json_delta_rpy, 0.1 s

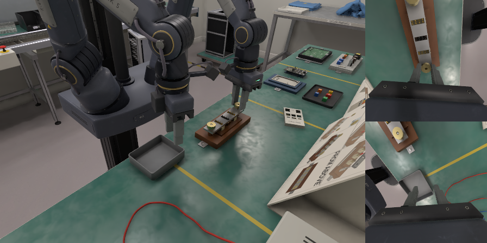R 434 -174 114, 0 0 -100, 92 -40 0, 42. L 437 122 64, 0 0 -100, -96 27 0, 25. Base. Camera 741 -479 461, -55 60 -59, 74 68 0

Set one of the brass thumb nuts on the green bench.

{"left": {"position": {"x": -0.2, "y": 0.0, "z": 0.6}, "rotation": {"roll": 0.0, "pitch": 0.0, "yaw": 12.0}, "grip": 0.16}}
